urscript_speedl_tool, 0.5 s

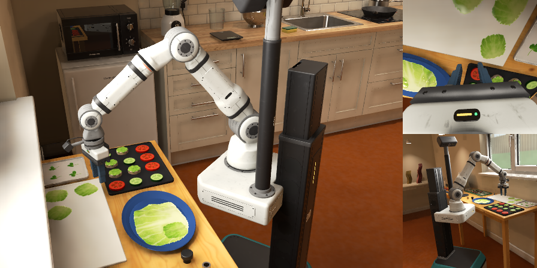R -357 777 1231, 1 100 0, -64 0 77, 37. Base. Camera 870, 0 45 89, 100 1 0

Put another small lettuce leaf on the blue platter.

speedl(in_tool([0.037, 0.126, 0.028, 0.00, -0.02, -0.16]), a=5)
rq_move(170)
set_base([0.000, 0.000, 0.000])
